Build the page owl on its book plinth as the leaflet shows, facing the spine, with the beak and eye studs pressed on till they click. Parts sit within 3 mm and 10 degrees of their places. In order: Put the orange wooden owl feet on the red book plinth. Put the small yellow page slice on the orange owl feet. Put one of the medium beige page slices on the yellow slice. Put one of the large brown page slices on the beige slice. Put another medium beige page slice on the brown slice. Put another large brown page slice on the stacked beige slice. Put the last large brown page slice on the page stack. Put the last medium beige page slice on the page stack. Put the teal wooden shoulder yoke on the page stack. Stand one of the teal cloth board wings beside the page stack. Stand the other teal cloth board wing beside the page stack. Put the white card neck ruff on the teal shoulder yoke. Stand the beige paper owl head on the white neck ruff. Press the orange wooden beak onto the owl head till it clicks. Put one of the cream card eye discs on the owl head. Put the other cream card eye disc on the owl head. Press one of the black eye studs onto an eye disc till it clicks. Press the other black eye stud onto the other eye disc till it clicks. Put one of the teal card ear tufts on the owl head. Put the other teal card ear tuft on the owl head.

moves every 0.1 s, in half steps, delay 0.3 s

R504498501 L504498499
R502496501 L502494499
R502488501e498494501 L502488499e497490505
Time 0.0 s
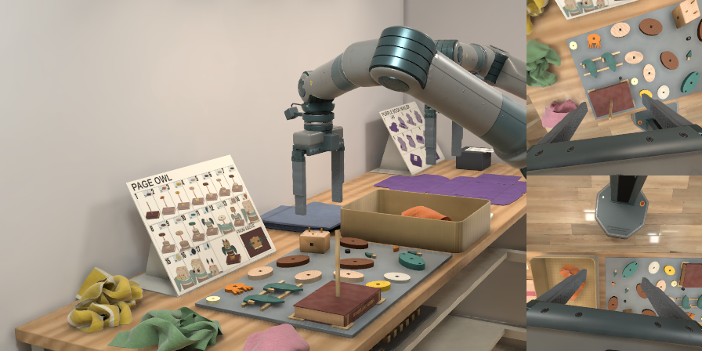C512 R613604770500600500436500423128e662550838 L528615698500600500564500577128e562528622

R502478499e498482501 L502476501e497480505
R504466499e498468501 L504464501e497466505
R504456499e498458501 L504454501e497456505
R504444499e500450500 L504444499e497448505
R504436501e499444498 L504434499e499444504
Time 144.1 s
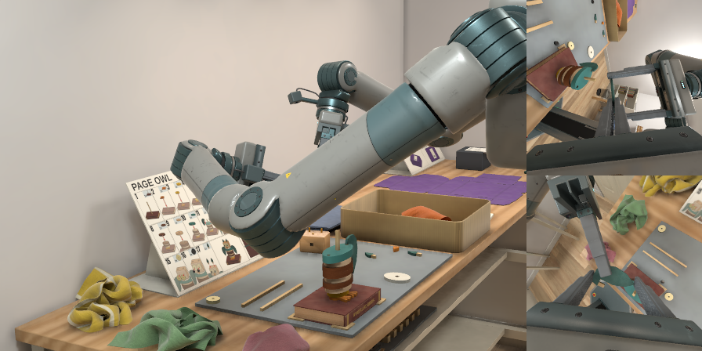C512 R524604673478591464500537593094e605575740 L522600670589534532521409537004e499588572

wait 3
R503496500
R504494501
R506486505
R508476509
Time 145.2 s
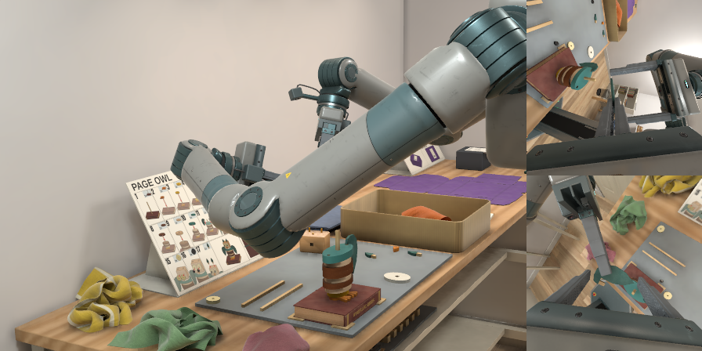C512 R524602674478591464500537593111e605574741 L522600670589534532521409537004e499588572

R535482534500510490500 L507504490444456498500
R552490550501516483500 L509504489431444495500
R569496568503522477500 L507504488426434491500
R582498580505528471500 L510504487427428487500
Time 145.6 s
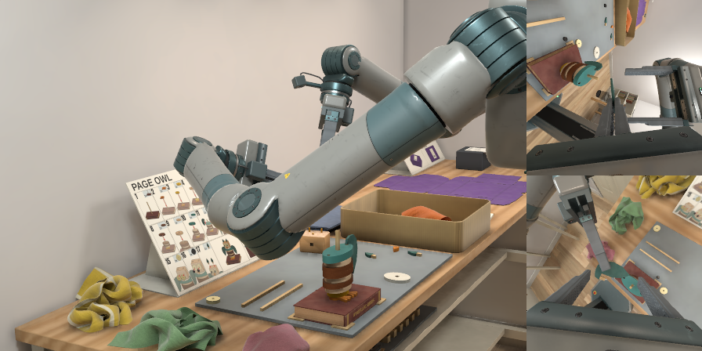C512 R527596678479591464502537593111e606571743 L522601670585538536516416552004e498587569

R589502588506530469500e566464543 L507510488431422485500
R592504590506532469500e573452546 L508522486435420483500
R593514589506532469461e577456541 L507546485440418479500
R593530589509532469500 L507578485444414478500
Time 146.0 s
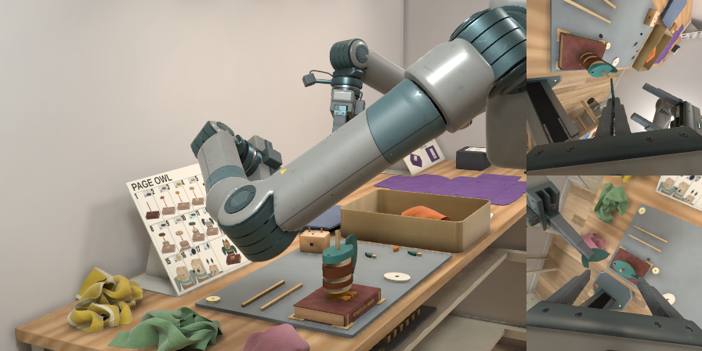C512 R538596690487594468520534592111e613567749 L523602668571553547485446583004e495584556

R592556590509532469500 L505604486450416477500
R592582590510532470500 L505620486459424478500
R592602590512534471500 L503610492471440483500
R590612589513532473500 L507588500483460489500
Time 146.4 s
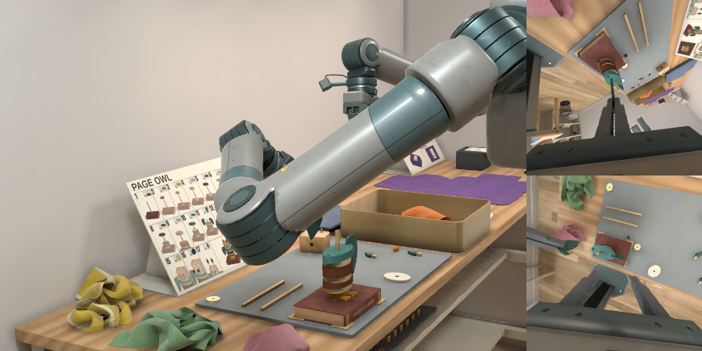C512 R554599705498596473543525587071e627560756 L524612666551565557439481577004e495582545

R584618582514530475500 L512556511491478496500
R571620569513524480500 L515528519
R554622548511518486500 L516510522
R531620529507510490500 L512500517
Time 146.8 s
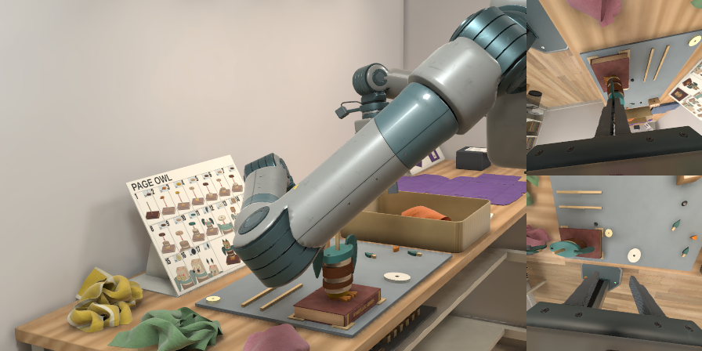C512 R569617721510597479562511578072e642562758 L525629665538570560416499554004e501589539

R516618512 L508498509
R505616504503502500500
R501604498
R501588498
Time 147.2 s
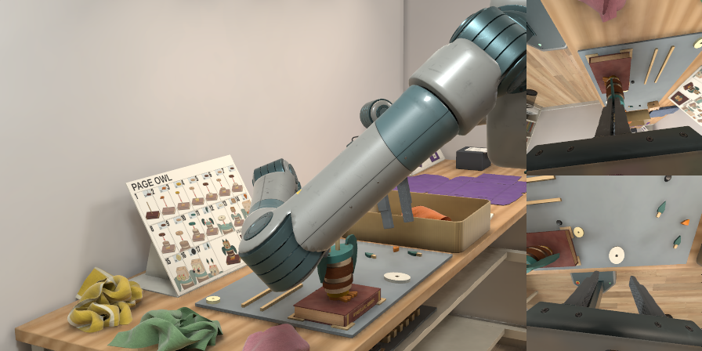C512 R578638730517597482570501571072e650567756 L527632669537571560415500552004e503592543

R501562498
R501538498
R500518497
hold
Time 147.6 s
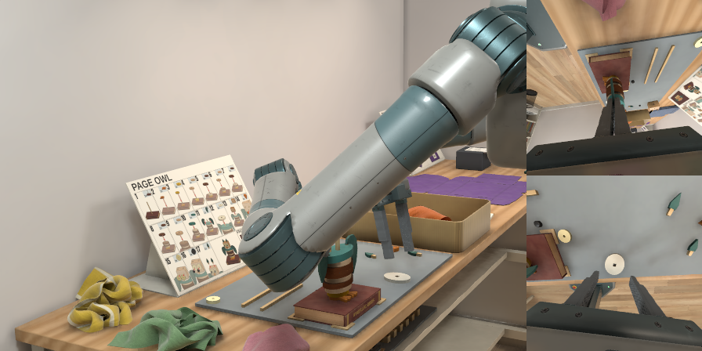C512 R578656730517597482571500571072e650574752 L527632669537571560415500552004e503592543

hold
hold
hold
hold
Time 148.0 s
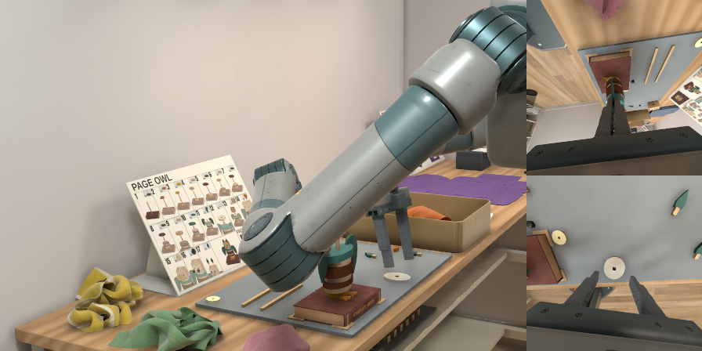C512 R578660730517597483571500571072e650576751 L527632669537571560415500552004e503592543

hold
R500498497
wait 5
L498498499501502498500
L497500498
L496502499500502497500
L498506499
hold
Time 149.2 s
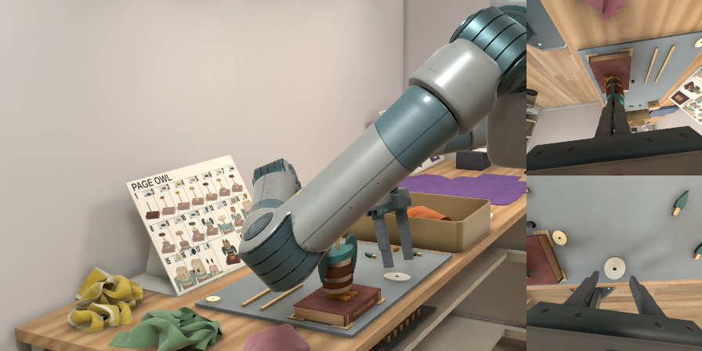C512 R578660730517597483571501571072e650576751 L527632669537570560415500553004e503592543

hold
hold
hold
hold
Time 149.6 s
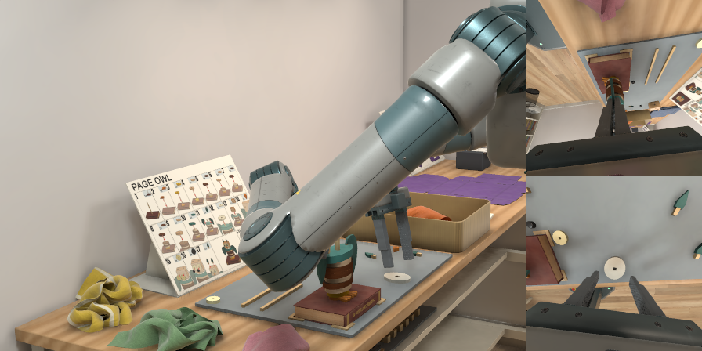C512 R578660730517597483571501571072e650576751 L527633669539570560415501553004e503592544

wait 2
L501500496502502501500
L501506496
L501510496
L502512497
L501512498
L501512498
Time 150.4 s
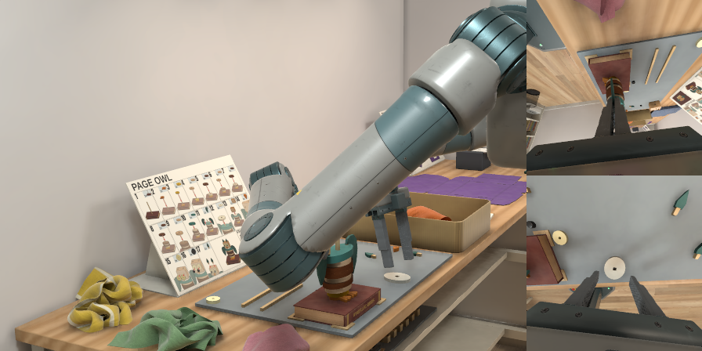C512 R578660730517597483571501571072e650576751 L527634669539570560416500554004e503592543

L501512498
L501512498
L501510498
hold
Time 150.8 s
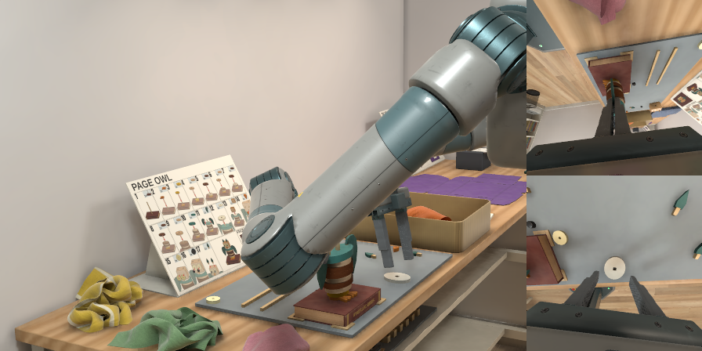C512 R578660730517597483571501571072e650576751 L527636669539570560416500554004e504593543

hold
hold
hold
L500500497500500500516
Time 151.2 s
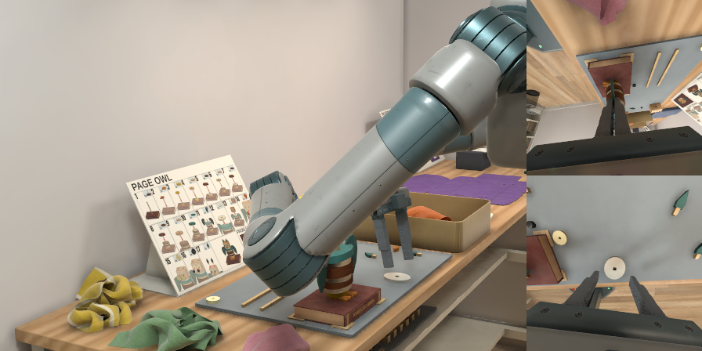C512 R578660730517597483571501571072e650576751 L527638669539570560416500554004e504594543

R501498496 L501498496
L499494494
L497488490
L491478483
L483470472
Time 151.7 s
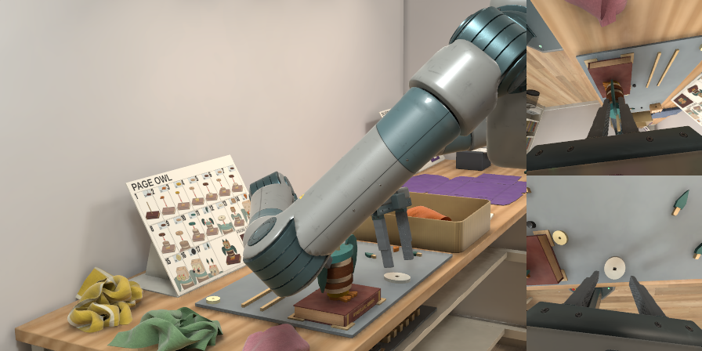C512 R578660730517597483571501571072e650576751 L526638668539570560416501554020e504594543

L480468464e483472469
L477470455
L471468433
L461456410
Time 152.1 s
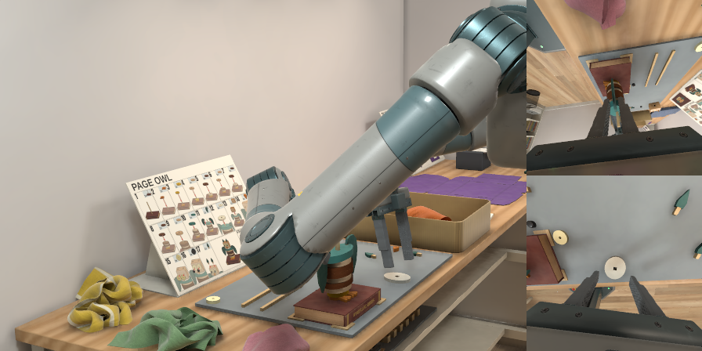C512 R578660730517597483571501571072e650577751 L525634665539570560416500554020e503592541

R501496498 L452434388
R501496498501500498500 L447416382499500502500
L440426381492500504500
L432450385487502507500
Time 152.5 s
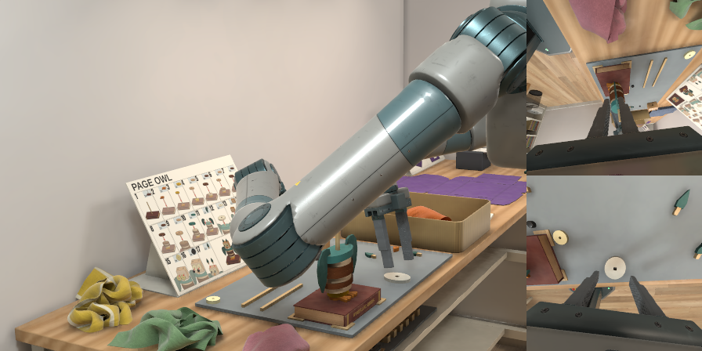C512 R578660730517597483571501571072e650577751 L519628654538570560416500554020e501586530

L422478385483502509500
L414494382480502513500
L409502375477500513500
L409502372476500515500
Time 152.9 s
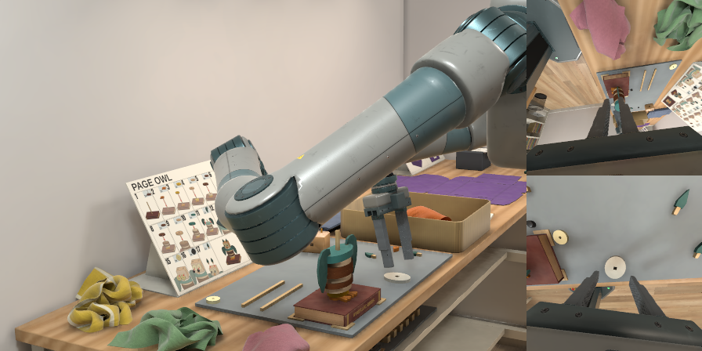C512 R578659729517597483571500571072e649577751 L508617633536574557416500554020e500572513

L407502371476500515500
L409502375476500515500
L414502382478500516500
L423502396479500514500
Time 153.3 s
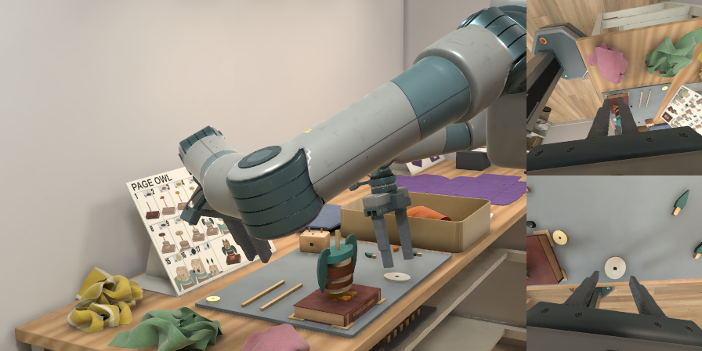C512 R578659730517597483571500571072e649577751 L492617612530583546416500554020e501560502

L444502422484500511500
L466500452
L485500476495500504500
L496498492
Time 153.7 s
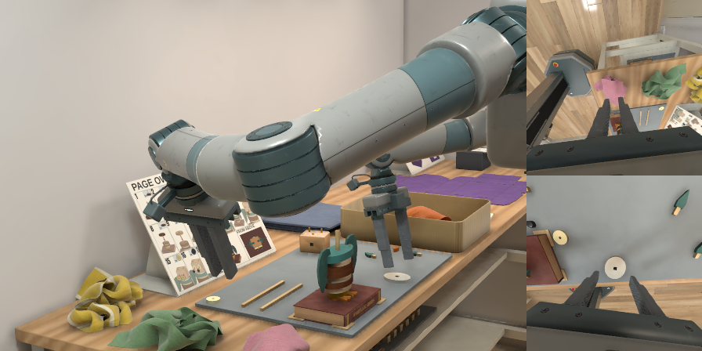C512 R578659730517597483571500571072e649577751 L477618592523591536416500554020e503552494

hold
hold
hold
hold
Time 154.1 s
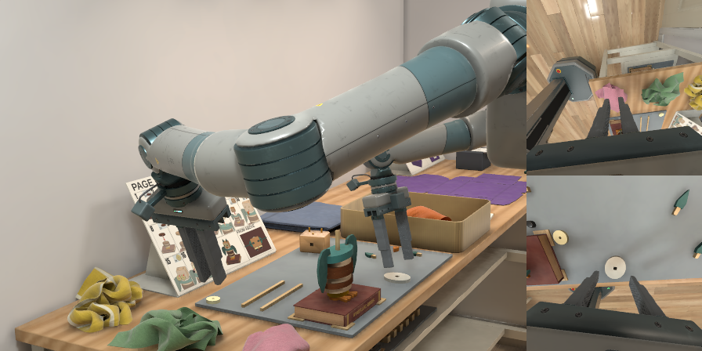C512 R578659730517597483571500571072e649577751 L474618587521592533416500554020e504550492

hold
R504500501 L502498501
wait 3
R502502501 L503498500
R502508501499502502500
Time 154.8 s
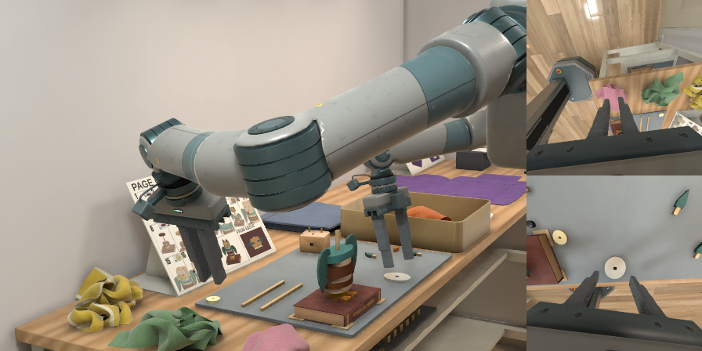C512 R578659730517597483571500571072e649577751 L474618588521592533416500554020e503550493

R503520500
R503532500
R503542500500500500500
R503544500
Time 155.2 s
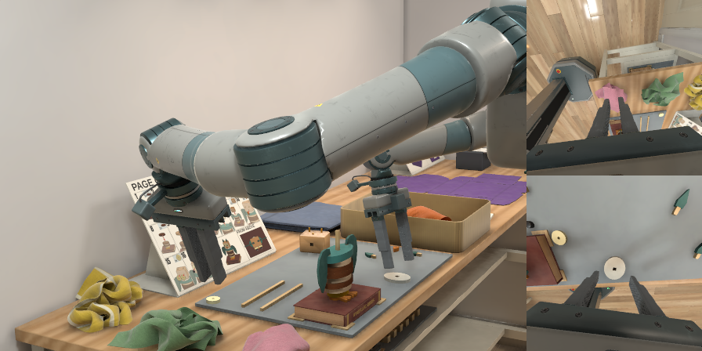C512 R578660730517597483571500570072e649577751 L474618588521592533416500554020e503550493

R501534498
R501520498
hold
R503502500500500500460
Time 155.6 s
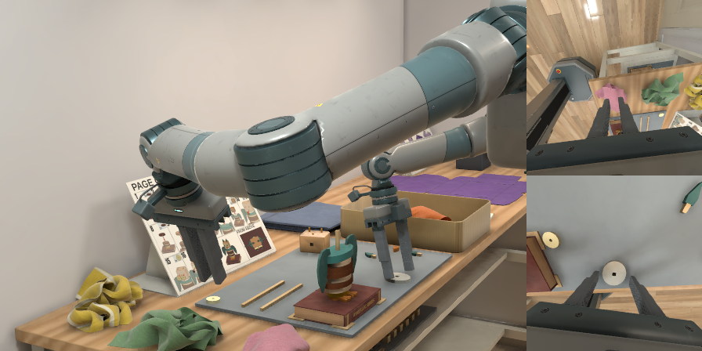C512 R578667730517597482571500570072e649579749 L474618588521592533416500554020e503550493

R503500500500500500460
R502500501500500500460
R502498501500500500490
R502498501500500500490
